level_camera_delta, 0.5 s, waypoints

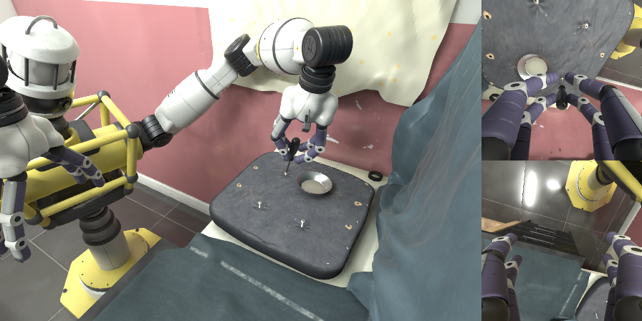R -445 455 445, 0 100 0, 24 0 97, 202, tips 29 -117 235, 29 116 235, -29 116 235, -29 -116 235. L 172 461 708, -7 97 22, -97 -11 22, 11, tips 29 19 235, 29 -18 235, -29 -22 235, -29 24 235. Camera 672, 0 58 82, 100 0 0

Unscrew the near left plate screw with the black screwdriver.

R500500500i500500500m500500500r500500500 L487501507497555515501t500500500i500500500m500548474r500450474
